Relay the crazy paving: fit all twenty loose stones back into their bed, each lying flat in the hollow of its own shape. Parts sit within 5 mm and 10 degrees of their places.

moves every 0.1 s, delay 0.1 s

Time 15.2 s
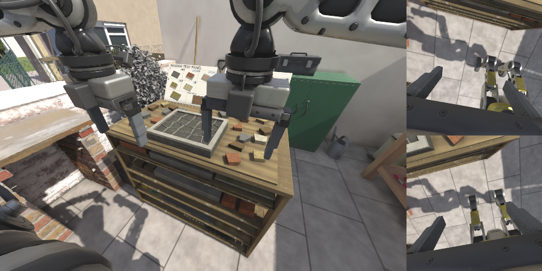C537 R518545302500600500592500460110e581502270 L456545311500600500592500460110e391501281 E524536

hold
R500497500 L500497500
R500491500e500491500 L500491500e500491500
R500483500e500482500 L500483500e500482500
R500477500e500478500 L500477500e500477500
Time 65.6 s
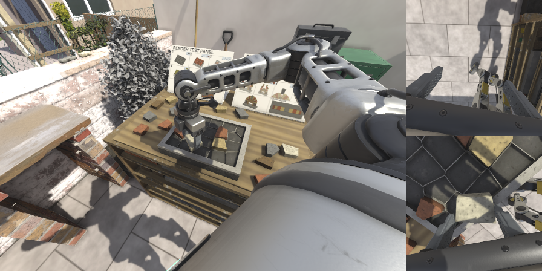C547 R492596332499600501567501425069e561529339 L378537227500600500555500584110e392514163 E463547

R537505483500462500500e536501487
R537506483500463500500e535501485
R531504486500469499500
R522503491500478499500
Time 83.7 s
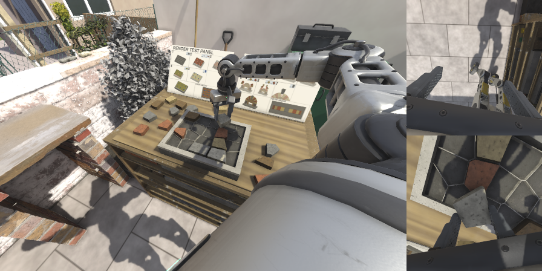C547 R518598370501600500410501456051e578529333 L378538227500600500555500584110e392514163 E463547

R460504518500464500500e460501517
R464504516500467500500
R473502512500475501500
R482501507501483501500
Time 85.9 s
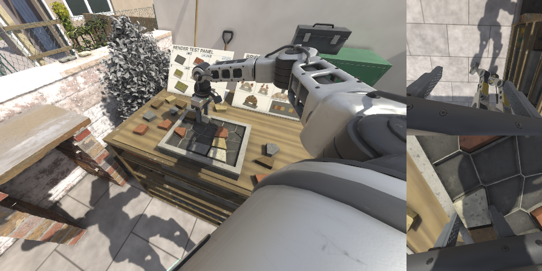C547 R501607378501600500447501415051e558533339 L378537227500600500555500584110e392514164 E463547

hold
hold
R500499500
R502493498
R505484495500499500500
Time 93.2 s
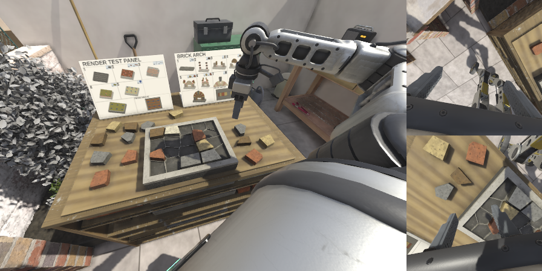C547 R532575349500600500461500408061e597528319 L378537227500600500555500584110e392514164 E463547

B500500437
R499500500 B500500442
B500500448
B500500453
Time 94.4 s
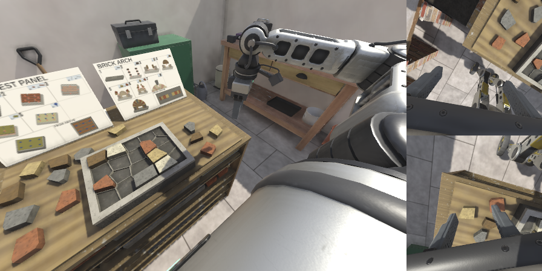C547 R532575349500600500461500408061e597528319 L378537227500600500555500584110e392514164 E463547

hold
hold
E503500
E521500
E551500
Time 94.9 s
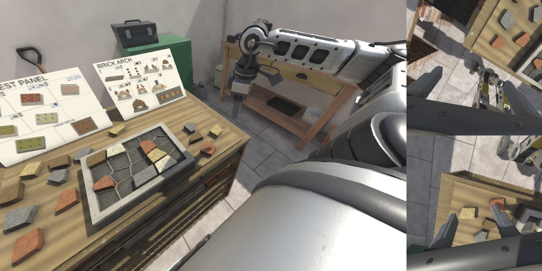C547 R532575349500600500460500408061e597528319 L378537227500600500555500584110e392514164 E463547

E583500
E603500
E605500
E588500
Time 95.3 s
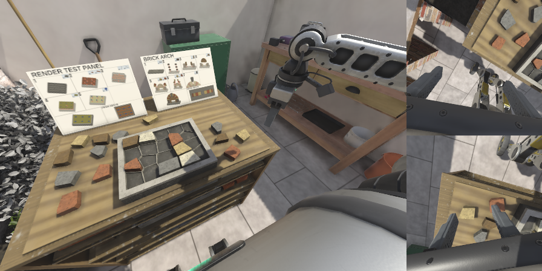C547 R572575331500600500431500428061e622528280 L385537270500600500581500559110e376514206 E483547

E555500
hold
hold
hold
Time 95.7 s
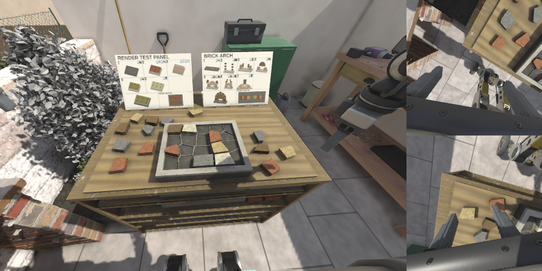C547 R594575312500600500416500446061e630528250 L398537297500600500592500538110e374514237 E497547

hold
hold
hold
R496501507500502500507
R492504516500504500500
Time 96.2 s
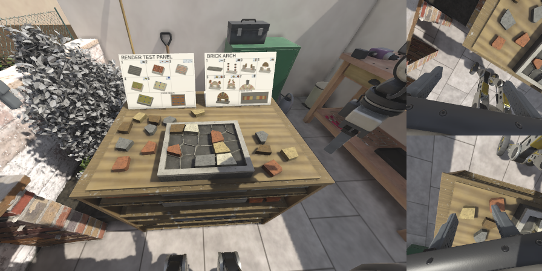C547 R594575312499600500414500448068e630527250 L399537298500600500593500537110e374514239 E498547

R487511528500506500500
R481518539500509500500
R478526546500511500500
R476531549500512500500
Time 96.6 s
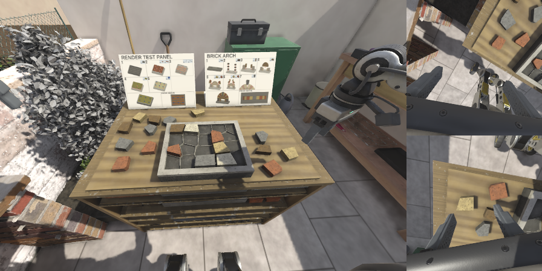C547 R587581325499600499409499458068e627527262 L399537298500600500593500537110e374514239 E498547

R476534549501512500500
R476535549501511500500e468508546
R477532547501511500500
R479527543501510499500
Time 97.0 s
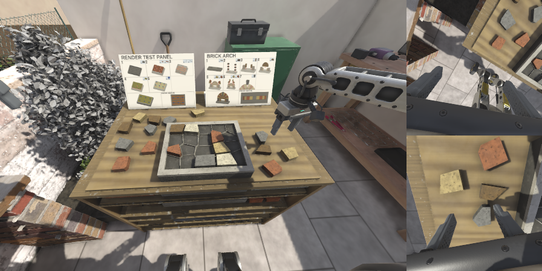C547 R575598349499600499403499476068e610531287 L399537298500600500593500537110e374514238 E498547

R485520532501508499500
R490512521501505500500
R496505510
R499501503
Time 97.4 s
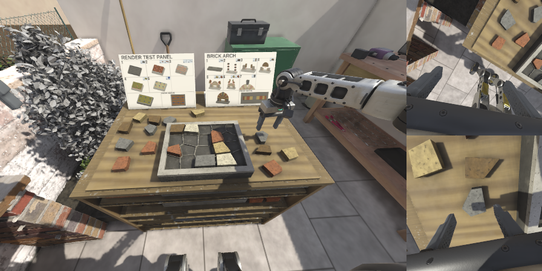C547 R571604359500600499401500484068e602534295 L399537298500600500593500537110e374514238 E498547

hold
hold
R502509500
R503519501501501500500
R503525501
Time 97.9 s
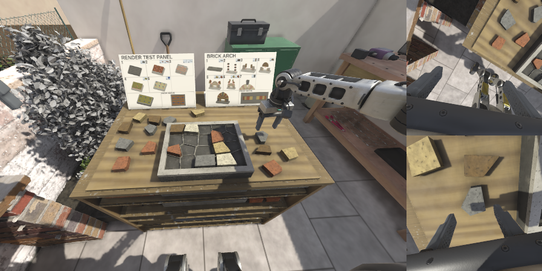C547 R571607359500600500401500484068e601536296 L399537298500600500593500537110e374514239 E498547

R502525500
R501520500
R500513500
R500507500
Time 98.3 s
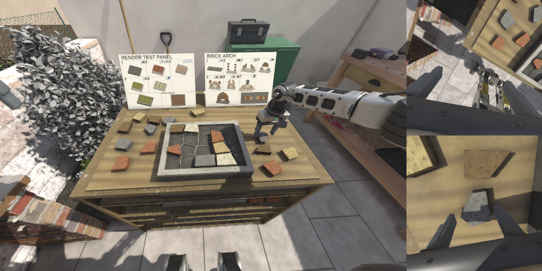C547 R572616359500600500401500485068e599541296 L399537298500600500593500537110e374514238 E498547

R500503500500500500460
R500500500500500500460
R500500500500500500460
R500500500500500500490
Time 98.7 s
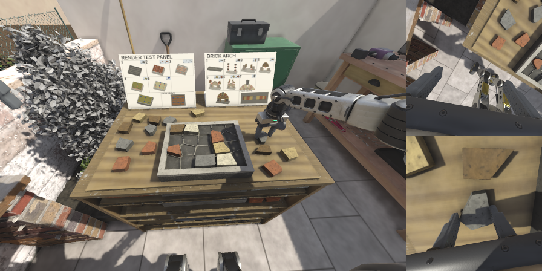C547 R572618359500600501401500485054e599541296 L399537298500600500593500537110e374514238 E498547

R500498500500500500490
R499492500500499500490
R496483500500496500500
R487472498500487500500
R478463496500477500500
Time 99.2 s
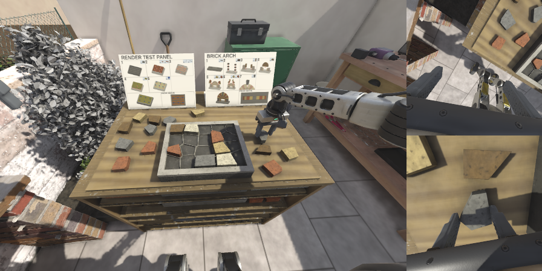C547 R571614359500600501402500482054e600539296 L399537298500600500593500537110e374514238 E498547

R469460495500468500500
R464464494499463500500
R462476494499461499500
R462487494500461500500e485491510
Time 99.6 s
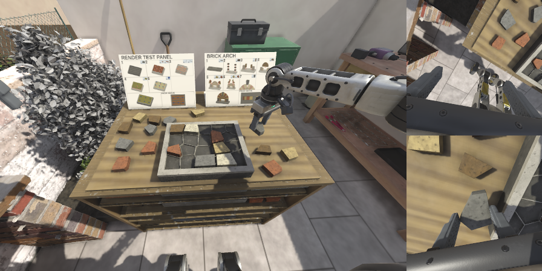C547 R556597357500600500424500435054e596532299 L399537298500600500593500537110e374514238 E498547

R462497494500461500500
R463503494500461500500
R464508494500462500500
R466509495500465500500
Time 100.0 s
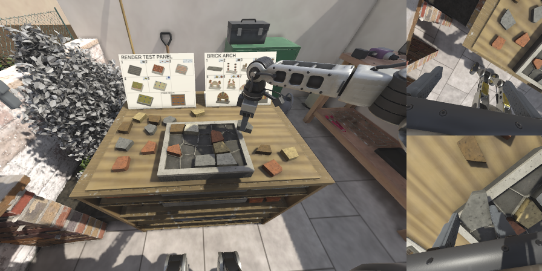C547 R540596354500600500475500403054e588531303 L399537298500600500593500537110e374514239 E498547

R474507496500473500500
R483505497500482500500
R492502498500491500500
hold
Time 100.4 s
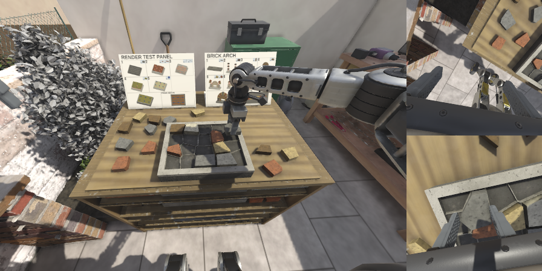C547 R529599352500600500511500401054e583533305 L399537298500600500593500537110e374514239 E498547

hold
R500504500
R499509500500500500500
R500512500
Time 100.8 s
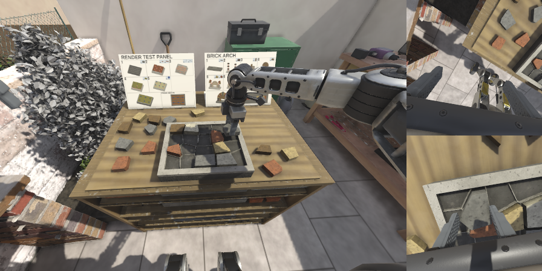C547 R529599352500600501512501401054e583533305 L399537298500600500593500537110e374514239 E498547

R500512500
R500511500
R500508500
R500506500
